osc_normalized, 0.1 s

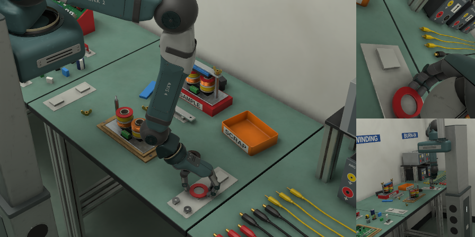R 316 -304 20, 1 -1 -100, 61 -79 2, 47, tips 16 15 124, 24 78 125, 6 77 125. Base. Camera -419 -1095 1136, 50 60 -62, 76 -65 -1

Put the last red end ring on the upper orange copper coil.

[0.000, -0.001, 0.006, 0.000, 0.000, 0.000, 0.35, 0.000, 0.013, -0.004, -0.001, -0.013, -0.004, 0.000, -0.012, -0.002, 0.000, 0.000, 0.000]
